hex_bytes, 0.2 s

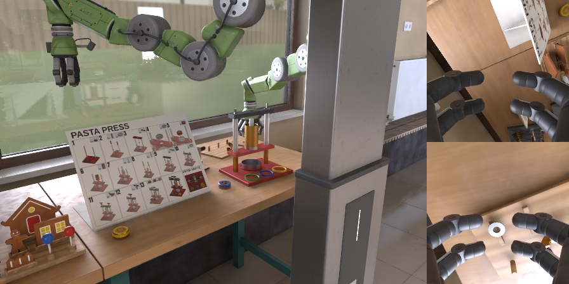R 173 459 1625, 0 100 -1, -88 0 -48, 30, tips 18 -23 130, 18 23 130, -18 23 130, -18 -23 130. L -452 125 1062, -1 100 -1, 21 -1 -98, 29, tips 19 23 131, 18 -23 131, -18 -23 131, -18 23 130. Base. Camera 509, -1 28 96, 100 2 0

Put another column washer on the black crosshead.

8047EF9068097F87FFC31800800800800800800800800800800800800800800800800800800C41800800800800800800800800800800800800800800800
